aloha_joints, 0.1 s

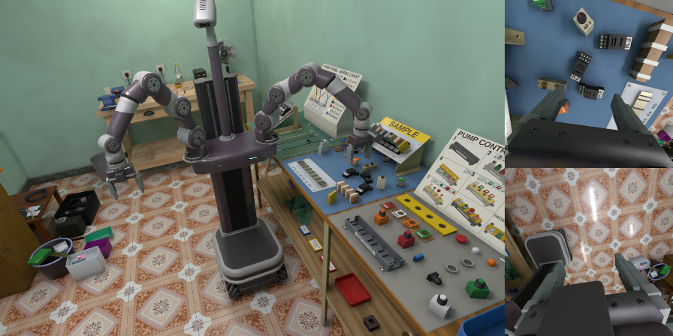R joints 60 14 14 108 0 45 -60, 239 -496 141, 0 0 -100, 0 -100 0, 94. L joints 43 31 15 83 -1 51 140, 384 500 106, -1 0 -100, 5 -100 0, 86. Torso joints 632. Base. Camera 1338 -251 776, -83 22 -51, 31 95 -10
[0.758, 0.540, 0.266, 1.453, -0.014, 0.891, 2.438, 0.91, 1.042, 0.238, 0.243, 1.880, 0.000, 0.781, -1.042, 1.00, 0.632, 0.000, 0.000, 0.000]

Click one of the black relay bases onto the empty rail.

[0.756, 0.544, 0.265, 1.449, -0.016, 0.894, 2.441, 0.91, 1.038, 0.240, 0.243, 1.878, -0.002, 0.783, -1.037, 1.00, 0.632, -0.030, 0.000, 0.003]
